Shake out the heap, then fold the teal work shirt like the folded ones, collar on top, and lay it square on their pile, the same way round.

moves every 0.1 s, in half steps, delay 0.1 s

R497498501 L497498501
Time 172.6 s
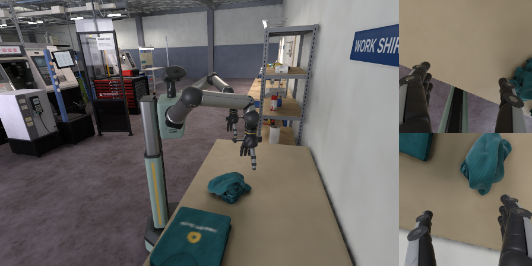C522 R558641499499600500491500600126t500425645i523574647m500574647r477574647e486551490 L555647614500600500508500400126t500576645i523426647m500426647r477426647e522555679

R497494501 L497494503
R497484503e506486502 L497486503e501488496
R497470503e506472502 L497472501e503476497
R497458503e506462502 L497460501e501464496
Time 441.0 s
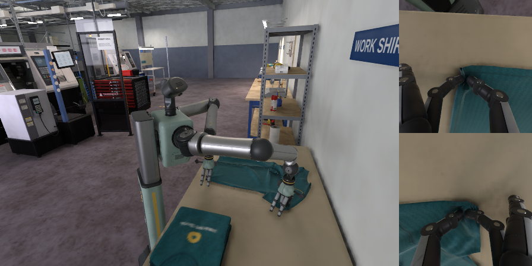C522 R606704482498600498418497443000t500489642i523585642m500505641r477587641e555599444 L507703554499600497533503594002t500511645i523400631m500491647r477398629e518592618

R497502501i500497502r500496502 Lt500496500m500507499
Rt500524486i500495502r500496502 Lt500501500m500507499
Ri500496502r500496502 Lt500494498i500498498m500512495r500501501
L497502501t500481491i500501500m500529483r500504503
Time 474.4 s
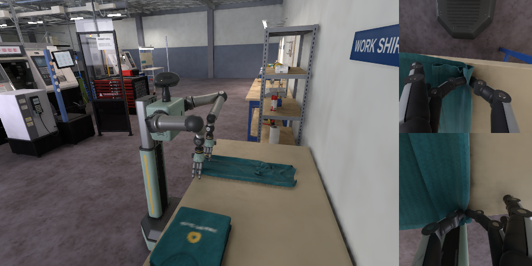C522 R489703575499600497468496405000t500489643i523578645m500506644r477578645e486592516 L510703632497599490532511594000t500513643i523414642m500496641r477422645e541596698

R467500506 L463500509500498500500
R473502506500498500500 L468500507
R480502504 L477500505
L489500503
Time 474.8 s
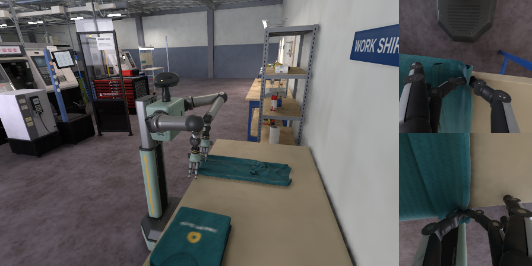C522 R483703577499600497469497405000t500489643i523578645m500506644r477578645e487593517 L503703634497599490531511594000t500513643i523414642m500496641r477422645e542597695

R496500501
hold
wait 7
R497494497t500526485i500501499m500464473r500501500 L499496504t500476487i500496497m500530481r500499500
R495492494t500515492i500509496m500477486r500508496 L500492506t500485493m500517491r500491496
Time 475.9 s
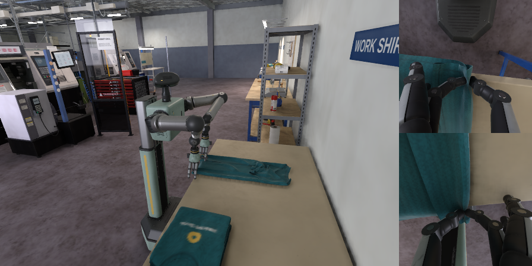C522 R483703577499600497469497405000t500489643i523578645m500506644r477578645e487593516 L503703634497599490531511594000t500513643i523414642m500496641r477422645e542598695

R497494497t500498499i500519489m500501498r500517491 L498494506t500502500i500488492m500495502r500483491
Rt500487501i500518489m500516502r500517489 Lt500511502i500482486m500482505r500481488
Rt500485502i500516488m500519502r500513491 Lt500513502m500480505r500483488
Ri500510492r500506495 Lt500512502i500491492m500482504
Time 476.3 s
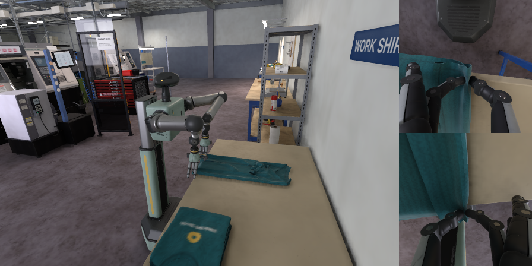C522 R482702576499600497469497405004t500487643i523592637m500509644r477593637e487592516 L503702635497599490531511594006t500515643i523407637m500491643r477408638e542597696

Rt500494501m500507501r500506495 Lt500506501m500493501r500494495
R498498499 L500498500t500502500m500499500
R496492499 L499490502
R496484501m500499500e494500494 L499484504t500498499m500504499
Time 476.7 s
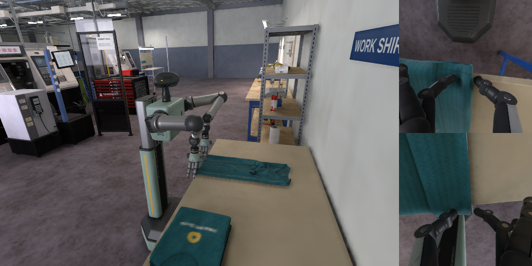C522 R482702576499600497469497405031t500475645i523602629m500524646r477597634e486592515 L503702635497599490531511594032t500525645i523398629m500476647r477397629e541596697

R496480507500498500500r500504497e486560470 L499480504t500494499i500503503m500509498r500503502
R500480500499500502500e473618454 L499478502t500491498i500506505m500513496r500506505e495478503
R501486492r500504496e477588467 L498478499t500501501i500499500m500498501r500499499
R500494494r500504497e491532489 L498480499
